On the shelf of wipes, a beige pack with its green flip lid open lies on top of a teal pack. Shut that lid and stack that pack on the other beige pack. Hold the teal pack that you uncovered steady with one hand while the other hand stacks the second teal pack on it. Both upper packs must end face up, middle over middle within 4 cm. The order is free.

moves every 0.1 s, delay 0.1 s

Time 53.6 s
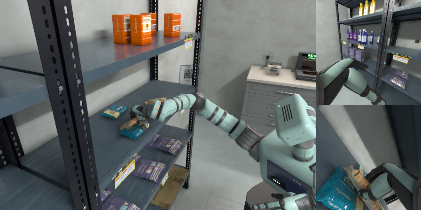C525 R479621471477584550432450553020t513519605i518553606m503550605e554607493 L585631362451563560582510556081t513510603i518411604m503411605e665629290

R502502500510500514500
R502503500510500514500
R502503501510500514500
R501502501509501512500t500507499m500497500
R501501501507501510500
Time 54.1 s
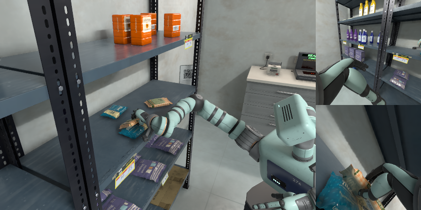C525 R478622471456564564449424541019t513520605i517551606m503550605e553610496 L585631362451563560582510556081t513510603i518411604m503411605e665629290

R501500501504500506500
hold
Rt500506499
Rt500505499
hold
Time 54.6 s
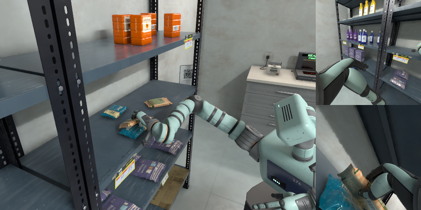C525 R478622471451555568457417536018t513520605i517551606m503550606e552611495 L585631362451563560582510556081t513510603i518411604m503411605e665629290

R500495501
R498490502t499505499i500497499
R497486503
R497483503t500505499e501494495
R497483504
